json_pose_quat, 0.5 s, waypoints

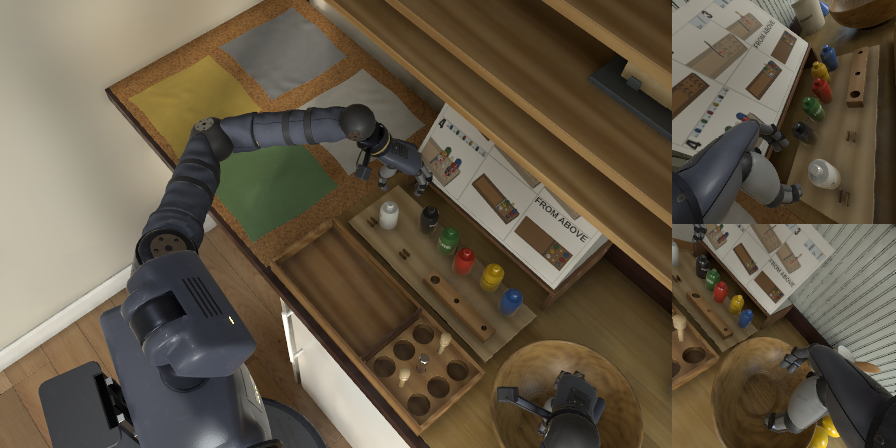R 574 -275 203, 0 0 -100, 87 50 0, 69, tips 15 5 124, 24 89 125, 6 89 126, -10 40 66, -21 39 59. L 595 280 116, 0 0 -100, -86 51 0, 58, tips 15 -10 124, 23 -83 125, 6 -83 125, -10 -40 66, -21 -39 59. Base. Camera 113 -374 1332, 22 45 -87, 90 -44 0
{"right": {"position": [0.574, -0.275, 0.203], "rotation": [0.001, -0.500, -0.866, 0.000], "gripper": 0.069, "thumb": [0.015, 0.005, 0.124], "index": [0.024, 0.089, 0.125], "middle": [0.006, 0.089, 0.126], "ring": [-0.010, 0.040, 0.066], "little": [-0.021, 0.039, 0.059]}, "left": {"position": [0.595, 0.280, 0.116], "rotation": [0.001, 0.493, -0.870, 0.000], "gripper": 0.058, "thumb": [0.015, -0.010, 0.124], "index": [0.023, -0.083, 0.125], "middle": [0.006, -0.083, 0.125], "ring": [-0.010, -0.040, 0.066], "little": [-0.021, -0.039, 0.059]}, "base": [0.000, 0.000, 0.000]}

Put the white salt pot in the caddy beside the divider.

{"right": {"gripper": 0.070, "index": [0.024, 0.088, 0.125], "ring": [-0.010, 0.040, 0.065]}, "left": {"position": [0.562, 0.266, 0.100], "gripper": 0.056, "thumb": [0.015, -0.011, 0.124], "index": [0.023, -0.082, 0.125], "middle": [0.006, -0.082, 0.125], "ring": [-0.010, -0.040, 0.067], "little": [-0.021, -0.039, 0.060]}}
